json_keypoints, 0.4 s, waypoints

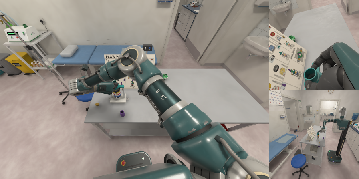R 557 52 1067, 71 -33 -62, -42 -91 0, 14, tips 15 26 124, 16 65 125, 6 45 63, -10 43 56, -22 42 51. Base. Head -10 52. Camera 129 -13 1515, 61 -11 -78, -17 -98 0
{"arm": {"points": [471.3, 92.2, 1140.8, 564.0, 67.4, 1066.8, 549.8, 37.0, 1066.8], "thumb": [15.1, 26.4, 124.2], "index": [15.9, 65.1, 125.3], "middle": [6.5, 44.6, 63.0], "ring": [-9.9, 43.0, 55.8], "little": [-21.9, 42.2, 50.8]}, "base": [0.0, 0.0, 0.000], "head": [-0.174, 0.900]}

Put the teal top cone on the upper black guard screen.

{"arm": {"points": [473.7, 91.7, 1139.5, 563.7, 61.1, 1065.6, 555.3, 42.9, 1065.6], "thumb": [17.1, 43.7, 119.4], "index": [18.1, 47.9, 120.0], "middle": [6.5, 44.7, 62.9], "ring": [-10.0, 43.3, 55.7], "little": [-21.2, 41.4, 51.5]}, "base": [0.0, 0.1, 0.000]}
